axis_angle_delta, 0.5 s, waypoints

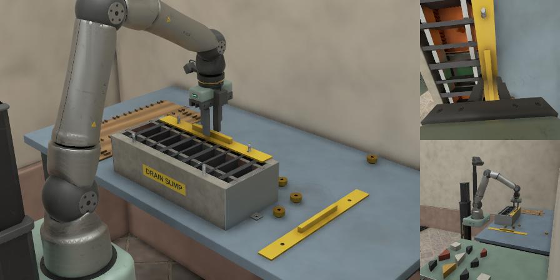R 495 47 131, 0 0 -100, 100 0 0, 28. Base. Camera -528 -1011 777, 63 65 -42, 72 -70 -2

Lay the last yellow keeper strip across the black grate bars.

position: 0.1 -6.6 2.5; rotation: 0.00 0.00 1.00 17.1; gripper: 3.4
base: 0.0 0.0 0.0
